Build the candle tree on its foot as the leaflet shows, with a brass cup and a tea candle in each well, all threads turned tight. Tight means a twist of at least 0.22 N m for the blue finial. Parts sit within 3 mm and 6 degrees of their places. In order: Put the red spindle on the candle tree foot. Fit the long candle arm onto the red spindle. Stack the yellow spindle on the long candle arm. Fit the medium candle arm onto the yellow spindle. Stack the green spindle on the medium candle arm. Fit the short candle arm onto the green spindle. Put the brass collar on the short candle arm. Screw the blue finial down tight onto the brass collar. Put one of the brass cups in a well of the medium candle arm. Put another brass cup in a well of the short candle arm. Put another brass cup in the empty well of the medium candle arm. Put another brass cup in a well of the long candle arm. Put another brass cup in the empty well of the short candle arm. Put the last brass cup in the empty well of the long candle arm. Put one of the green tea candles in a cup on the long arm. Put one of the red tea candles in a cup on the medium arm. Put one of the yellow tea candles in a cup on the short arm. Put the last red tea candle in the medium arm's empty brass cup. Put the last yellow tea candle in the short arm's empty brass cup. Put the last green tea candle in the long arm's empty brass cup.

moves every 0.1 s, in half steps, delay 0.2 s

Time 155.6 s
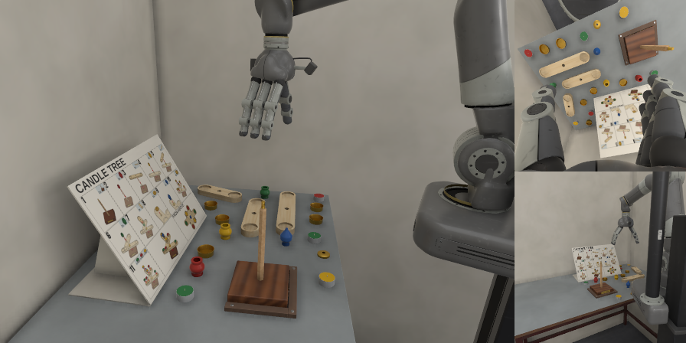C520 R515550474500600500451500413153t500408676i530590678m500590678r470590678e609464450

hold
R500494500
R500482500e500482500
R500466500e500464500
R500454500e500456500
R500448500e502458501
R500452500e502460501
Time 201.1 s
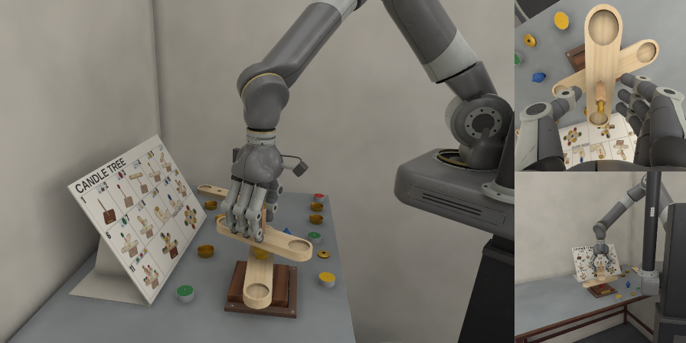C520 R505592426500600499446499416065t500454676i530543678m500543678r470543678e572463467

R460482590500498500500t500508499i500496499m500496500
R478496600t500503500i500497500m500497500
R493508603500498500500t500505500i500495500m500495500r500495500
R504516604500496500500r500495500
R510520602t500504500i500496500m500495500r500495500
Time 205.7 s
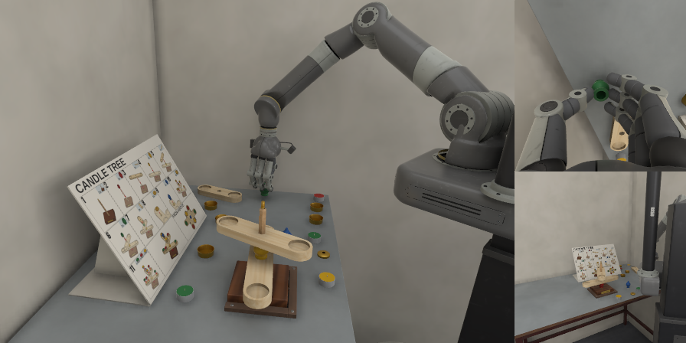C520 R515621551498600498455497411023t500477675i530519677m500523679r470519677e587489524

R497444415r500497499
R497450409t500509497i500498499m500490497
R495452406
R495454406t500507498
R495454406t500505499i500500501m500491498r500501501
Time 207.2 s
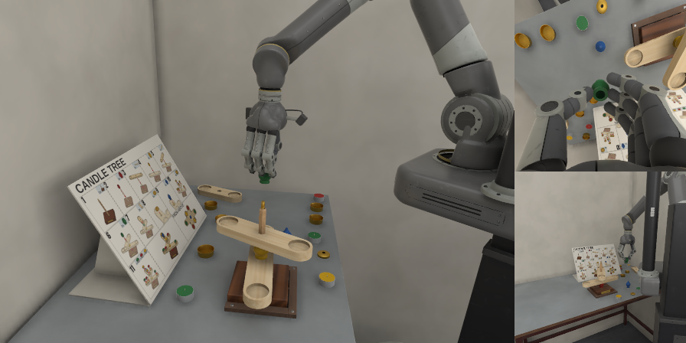C520 R512580478498600498453497412023t500476676i530519678m500522678r470519678e594455486

R494466404m500496499
R495466402i500501500
R497466403498502499500t500501500
R494466404r500501500
R495470406m500497499
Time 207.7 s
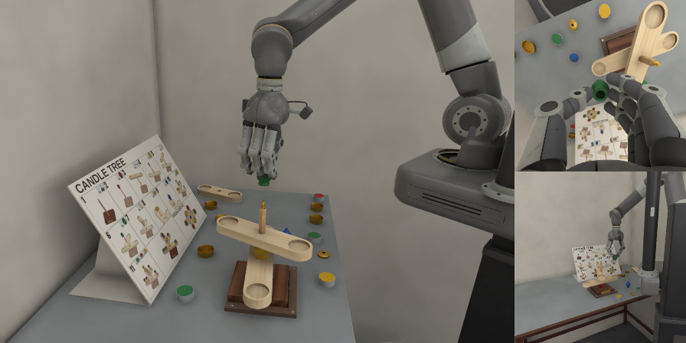C520 R510571451498600497453497412023t500476676i530518678m500523678r470519678e594452475

R496474413
R497486430497502501500
R498498451
R499514477497502501500
R499524491
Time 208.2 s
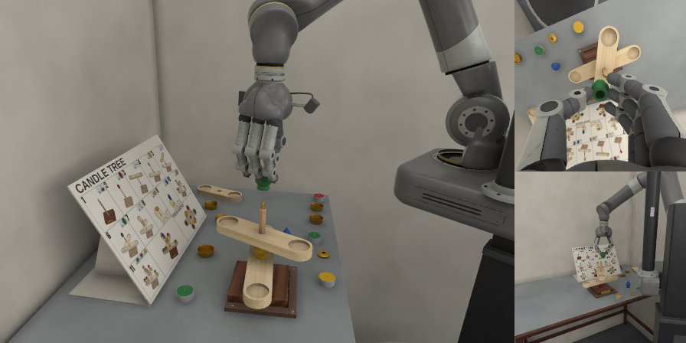C520 R509563426498600497452496413024t500476676i530519678m500522678r470520678e591452468

R500518500
R500504500500500500500
hold
hold
R499500502
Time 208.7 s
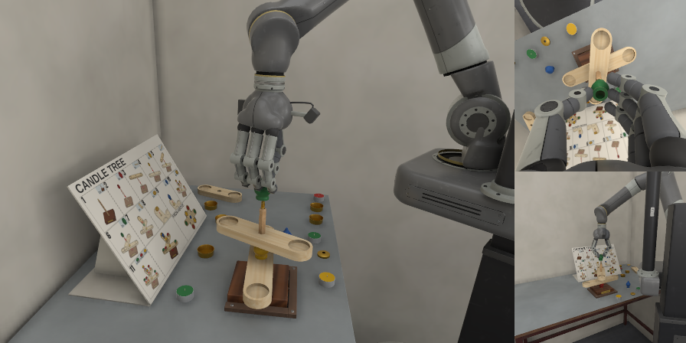C520 R509567423498600496451495413024t500475676i530519678m500522678r470520678e588453467

hold
hold
hold
R502504501503500499500
R502510501506500495500
R500522500
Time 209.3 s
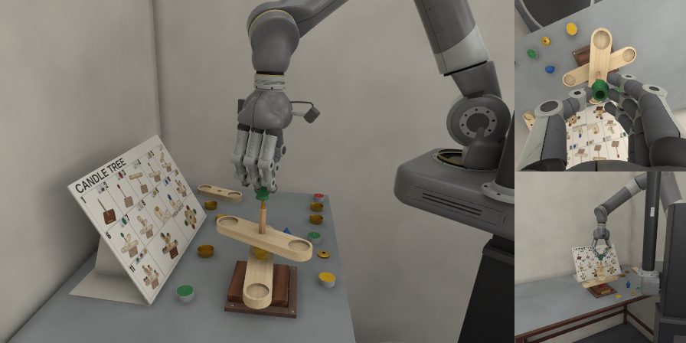C520 R509567423498600496451496413024t500475676i530519678m500522678r470520678e588453467

R500530500
R502530501
R500528500
R500536500
R500544500
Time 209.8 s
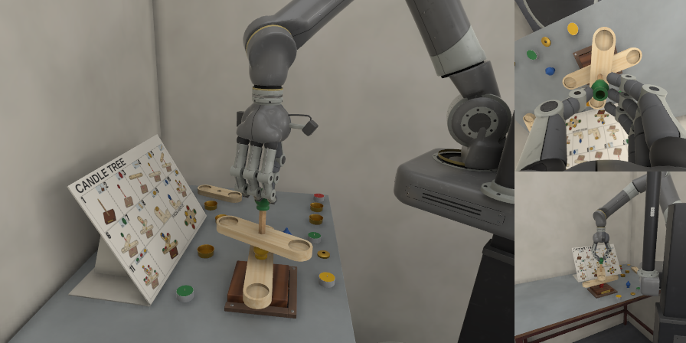C520 R509574423500600498451499413024t500475676i530519678m500522678r470520678e584455467

R500546500
R502546501
R500534500
R500522500
R500510500
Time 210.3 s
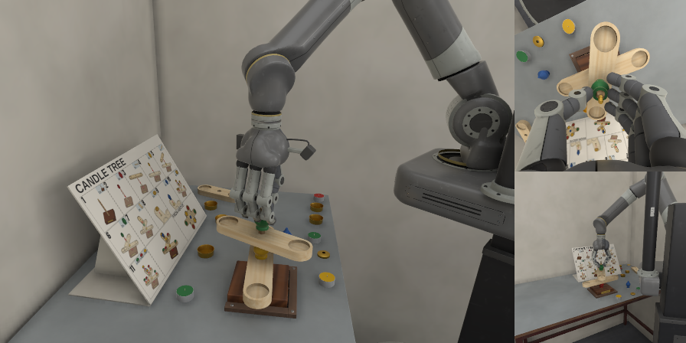C520 R509586423500600498451499413024t500475676i530519678m500522678r470520678e577459468

hold
hold
Rm500498500
Rt500501500m500499500
Rt500499500i500501500m500501500r500501500
Rt500497500i500503500m500502500r500503500
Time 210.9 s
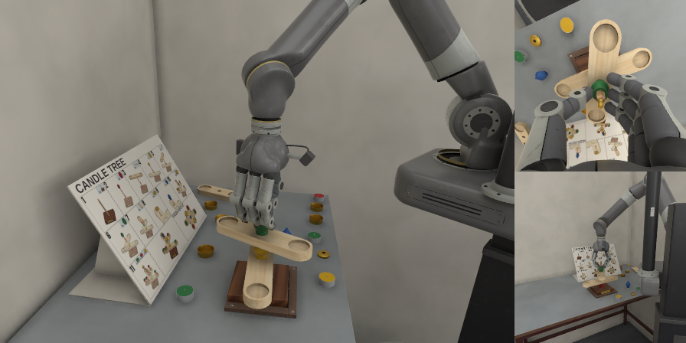C520 R509588423500600498451498413024t500475676i530519678m500522678r470520678e576460468

R502490501t500496500i500504500m500504500r500504500
R500478500t500495500i500505500m500505500r500505500
R497466503t500494500i500508500m500505500r500507500
R492454506t500498499i500505500m500502499r500504500
R482438517t500491499i500511500m500509499r500511500
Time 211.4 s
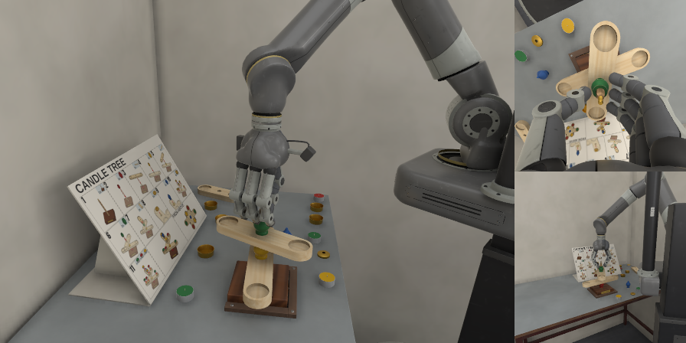C520 R509585423500600498451498413033t500471677i530524678m500527679r470524678e577459468

R473428532t500484500i500517500m500516500r500517500
R466444555t500484500i500516500m500516500r500517500
R462472574r500511500
R462500591501498498500
R464518596i500502500
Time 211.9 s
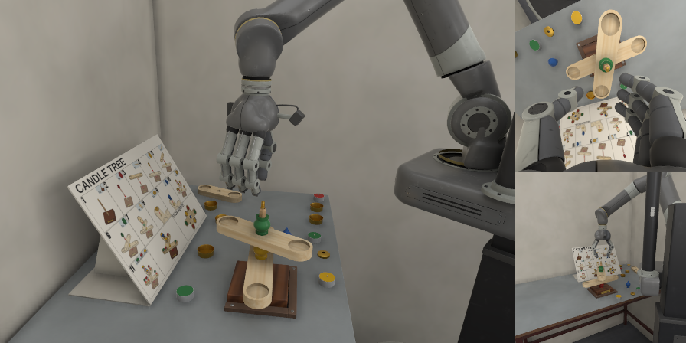C520 R502569433499600498451498413063t500456676i530542678m500543678r470543678e583456470

R466530596e479524546
R468534597e479528546
R470536597
R472534596502498501500
R476534599
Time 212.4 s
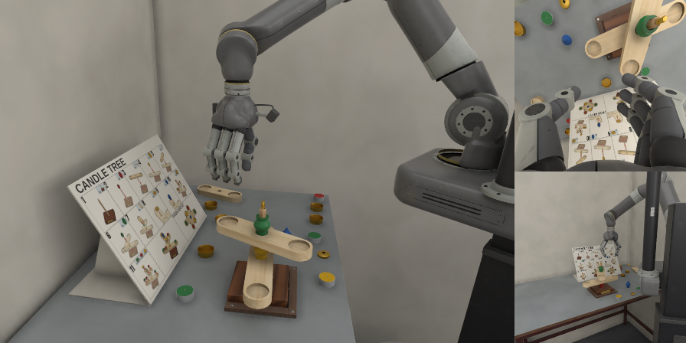C520 R493576459501600498452499412069t500453676i530545678m500545678r470545678e579462481

R478536598
R480534598
R480534598501498503500
R482536599
R482536599
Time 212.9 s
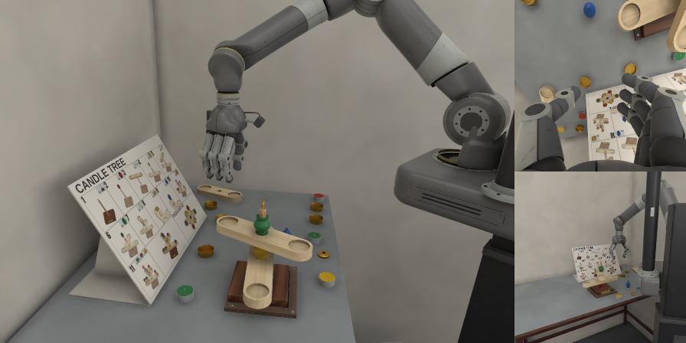C520 R486585487501600499453499412069t500453676i530545678m500545678r470545678e574470492

R482538599502500501500
R481540597
R481542595
R483542595
R483546595502498501500
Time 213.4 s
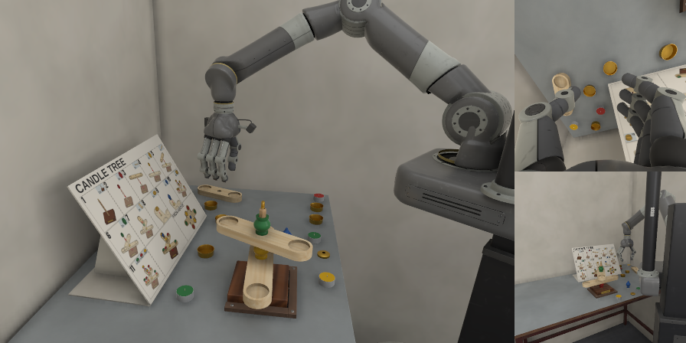C520 R481596514501600499454499411069t500453676i530545678m500545678r470545678e569482503

R482550593
R481554588
R484556587
R484560579
R488560565
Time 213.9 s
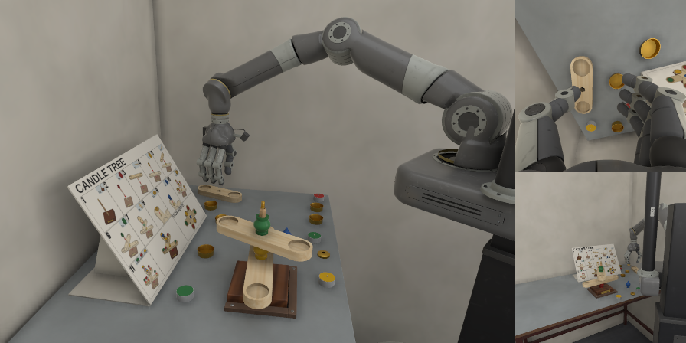C520 R476610540501600499454500411069t500453676i530545678m500545678r470545678e563501512

R491550541
R496536520
R498518508
R499506502
hold
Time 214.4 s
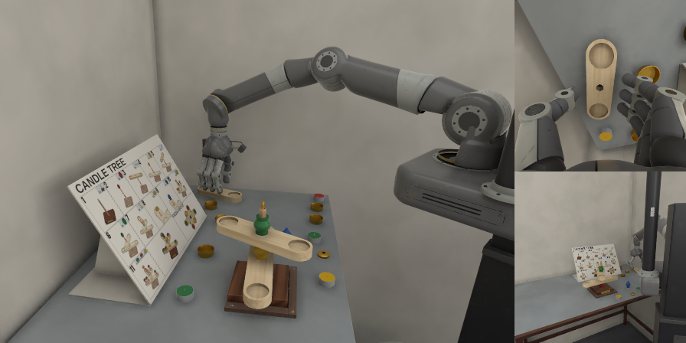C520 R474623553501600499454500411069t500453676i530545678m500545678r470545678e558519515

hold
hold
hold
R500516500
R500532500t500504500i500496500m500496500r500496500
R498536499t500505500i500495500m500495500r500495500
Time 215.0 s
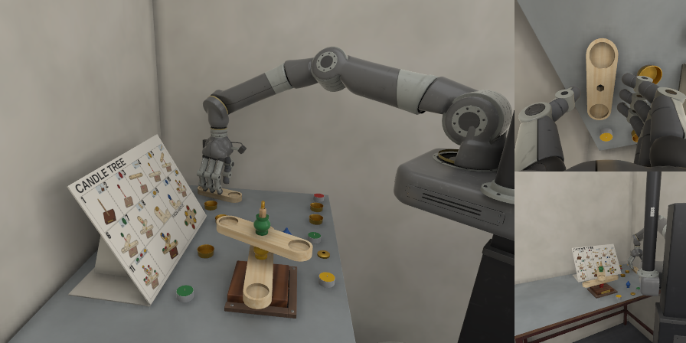C520 R474623553500600500454500411069t500453676i530545678m500545678r470545678e558520515

R500528500t500505500i500495500m500495500r500495500
R501514498t500505500i500495500m500495500r500495500
Rt500505500i500495500m500495500r500495500
R500500500t500501500i500499500m500499500r500499500
Rt500508498i500496499m500496499r500496499
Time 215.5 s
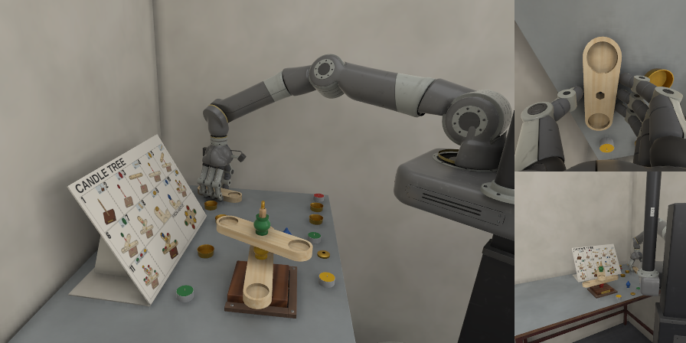C520 R474631553500600500454500411060t500457676i530540678m500540678r470540678e557524516

Rt500518495i500491498m500491498r500491498
Rt500527492i500486497m500486497r500486497
Rt500524493
Rt500522495
R500496500t500518496i500489498m500489498r500489498
R501478498t500516496m500490498r500490498e509486505
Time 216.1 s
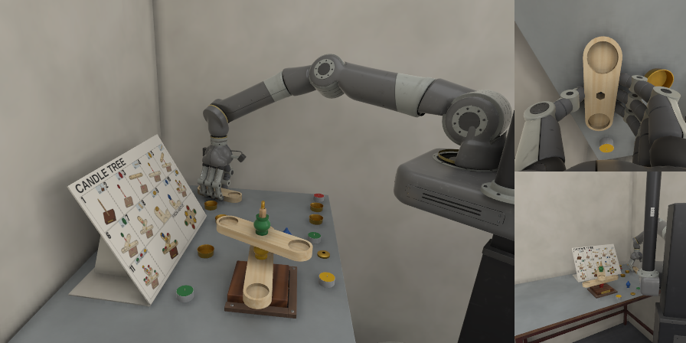C520 R474631553500600500454500411050t500463675i530536678m500537678r470537678e557524516

R502456492500498500500t500515497i500491499m500491499r500491499
R509440469500496500500t500514497m500492499r500492499
R516434442500494500500t500513497i500492499
R522436421500492500500t500512498m500493499r500493499
R527442412500490500500t500511498i500493499m500494499r500494499
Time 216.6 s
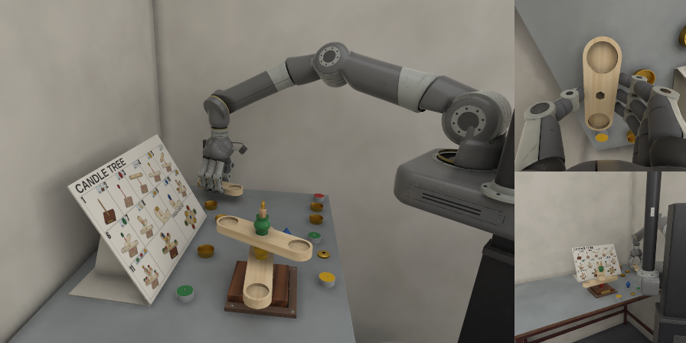C520 R475621548500600500456500410051t500462675i530536678m500536678r470537678e560516516

R526448408498488499500t500510498i500494499
R525450405499488497500t500510498m500495499r500495499
R526452403499488497500t500509498i500495499
R526452401498488499500
R528454404498488499500e525446472
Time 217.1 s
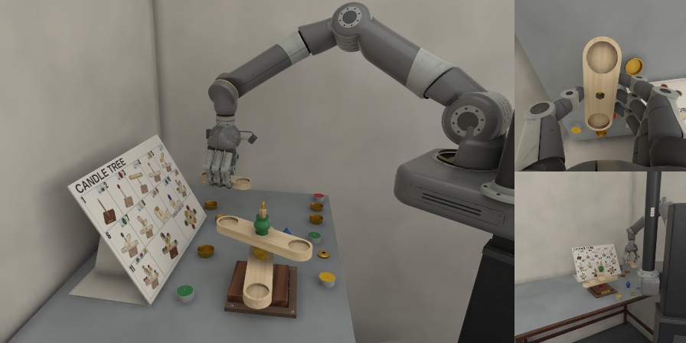C520 R482606523500600501466500406052t500462676i530536678m500536678r470537678e568492510

R528454404499488497500e522450471
R527456406499486497500
R526454403498484499500
R526456401498480499500
R526458401499478497500
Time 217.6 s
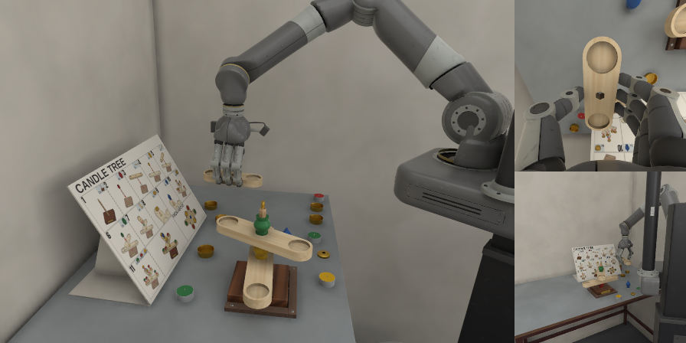C520 R489593496499600501478500402052t500462676i530536678m500536678r470537678e574475501

R526460401499478497500
R526460401500478500500
R526460403500480500500
R526460401499482497500
R526462401499482497500
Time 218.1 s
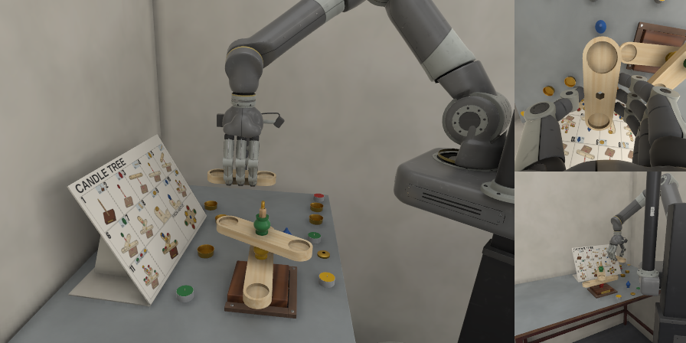C520 R497582469499600501499501400052t500462676i530536678m500536678r470537678e580464490

R526462401498480499500
R527462399498480499500
R527466399501478498500
R525476407500476500500
R522484417498474499500e495500484
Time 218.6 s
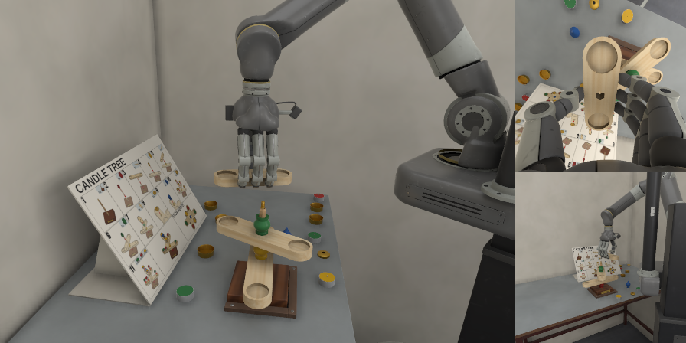C520 R504571441500600500517500402052t500462676i530536678m500536678r470537678e584457479

R517496438498474499500
R509508463498478499500
R503520482498486499500
R502524494
R500516500
